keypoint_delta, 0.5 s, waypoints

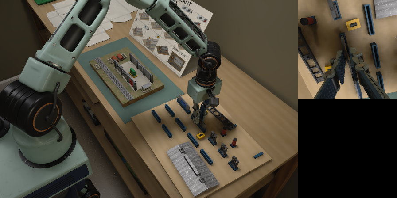R 166 816 670, 0 100 0, -88 0 -48, 12. Base. Camera 871, -2 73 68, 100 2 0

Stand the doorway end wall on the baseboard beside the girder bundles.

R500499500490501494510501505
